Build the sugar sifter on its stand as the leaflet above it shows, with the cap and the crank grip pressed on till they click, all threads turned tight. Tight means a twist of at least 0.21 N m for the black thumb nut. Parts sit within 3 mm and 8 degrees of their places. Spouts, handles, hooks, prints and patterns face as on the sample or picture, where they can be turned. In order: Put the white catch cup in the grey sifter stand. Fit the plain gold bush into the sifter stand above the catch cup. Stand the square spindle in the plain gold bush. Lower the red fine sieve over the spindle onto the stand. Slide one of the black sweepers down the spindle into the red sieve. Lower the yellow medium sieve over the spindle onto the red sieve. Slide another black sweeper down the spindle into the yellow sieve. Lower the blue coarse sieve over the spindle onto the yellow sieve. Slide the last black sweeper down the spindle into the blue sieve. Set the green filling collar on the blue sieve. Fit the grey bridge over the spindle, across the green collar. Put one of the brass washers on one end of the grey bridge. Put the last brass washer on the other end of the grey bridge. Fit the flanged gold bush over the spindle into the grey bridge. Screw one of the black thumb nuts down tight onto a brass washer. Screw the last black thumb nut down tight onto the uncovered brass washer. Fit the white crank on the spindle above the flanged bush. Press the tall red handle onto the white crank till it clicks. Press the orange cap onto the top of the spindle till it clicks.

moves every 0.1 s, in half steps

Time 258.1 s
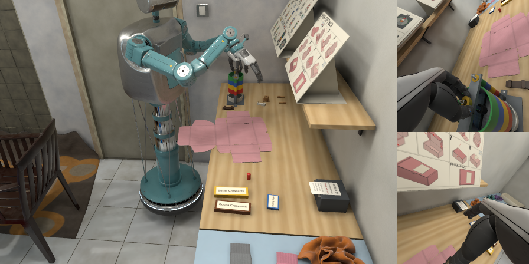C532 R559647609528595511541498409096t515483620i521610623m504611622e478638599 L552694748508600504431503573019t514472624i524440625m506436625e477668804

hold
hold
L500494502t501491498
L500490502
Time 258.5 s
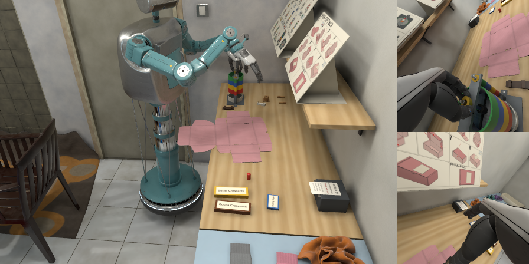C532 R559647609528595511541498409096t515483620i521610623m504611622e478638599 L552693748508600504431503573020t514472624i524440625m506436625e477668804

L500490500
hold
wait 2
L500502500
L502506500500500498500
